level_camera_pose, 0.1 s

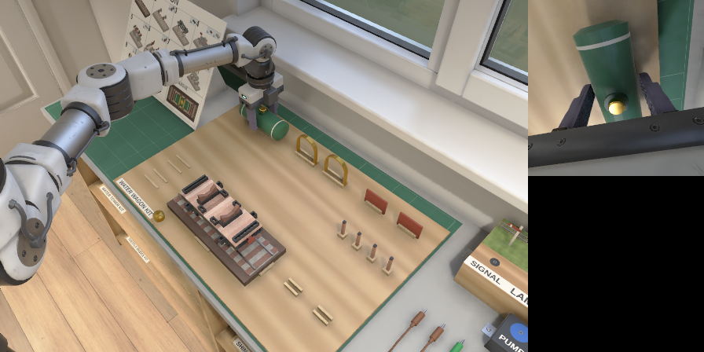R -39 772 877, 0 100 0, 74 0 67, 63. Base. Camera 817, -4 75 66, 100 5 0
R490693469500600500574500567063 B500500500

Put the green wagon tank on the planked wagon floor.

R490693469500600500574500567049
